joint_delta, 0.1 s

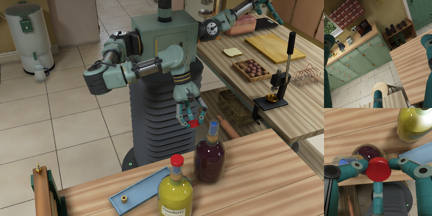R joints 98 30 -77 110 -138 112 -7, 540 -84 297, 43 12 -89, -57 -73 -37, 37, tips 0 -27 146, 25 13 146, -22 13 146. L joints 34 109 31 138 -115 84 -57, 346 346 588, 97 0 -23, -1 -100 -4, 142, tips 0 82 147, 71 -41 147, -71 -41 147. Torso joints 383. Base. Camera 1276 -485 1027, -73 28 -63, 35 94 0

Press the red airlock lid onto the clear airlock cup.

R555424491387571513380485t500509497i488493496m512493495 B500500500
